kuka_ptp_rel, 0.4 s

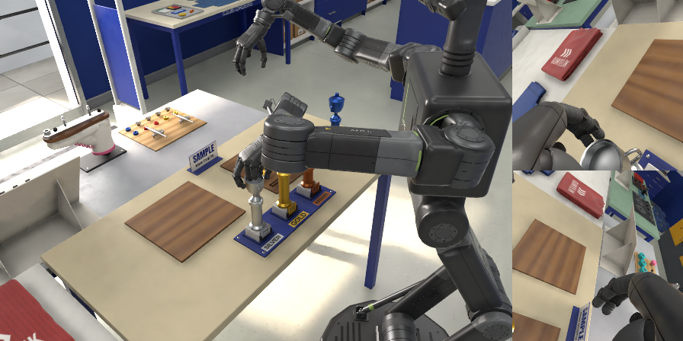R joints 74 57 -39 75 90 -92 -31, 520 -399 375, 1 0 -100, 71 71 0, 69, tips 15 5 124, 23 89 126, 7 88 126, -10 40 66, -21 39 60. L joints 98 10 -106 101 64 -95 124, 458 8 217, 0 -1 -100, -85 -53 0, 59, tips 15 -10 125, 24 -84 126, 6 -83 126, -10 -40 66, -21 -39 60. Torso joints 390. Base. Camera 259 957 926, 16 -80 -58, -99 -16 -6

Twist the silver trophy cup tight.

R: PTP_REL {A1 0.00, A2 -0.02, A3 -0.01, A4 -0.14, A5 0.01, A6 0.01, A7 -0.11}
R: GRIP(69.2)
L: PTP_REL {A1 -0.37, A2 -0.10, A3 -0.24, A4 -0.13, A5 -0.35, A6 0.17, A7 0.15}
L: GRIP(34.6)
L: SET_thumb({thumb_x 0.3, thumb_y -6.8, thumb_z -0.8})
L: SET_index({index_x -0.7, index_y 2.0, index_z 0.2})
L: SET_middle({middle_x 0.0, middle_y 2.7, middle_z -0.6})
L: SET_ring({ring_x 0.0, ring_y 0.0, ring_z -1.2})
L: SET_little({little_x 0.1, little_y 0.5, little_z -1.5})
